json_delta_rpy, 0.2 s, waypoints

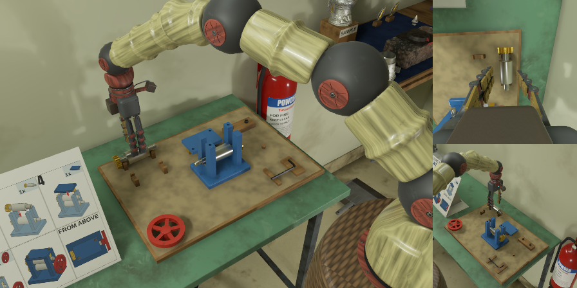R 805 107 96, 0 0 -100, 99 -17 0, 58. Base. Camera -43 548 880, 56 -51 -65, -69 -73 -2

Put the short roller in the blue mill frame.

{"arm": {"position": {"x": -0.4, "y": -0.6, "z": 0.9}, "rotation": {"roll": 0.1, "pitch": -0.2, "yaw": -0.3}}, "base": {"forward": 0.2, "left": 0.0, "turn_left": 0.0}}
